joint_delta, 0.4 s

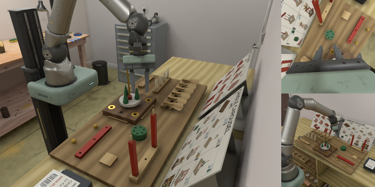R joints -7 22 -15 101 -12 46 59, 578 -101 1032, 18 -27 -94, -84 -54 -1, 37. Torso joints 517. Base. Camera 903 -687 1381, -42 77 -48, 88 48 -1

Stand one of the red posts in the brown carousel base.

R601496560502543449261500 B500500500
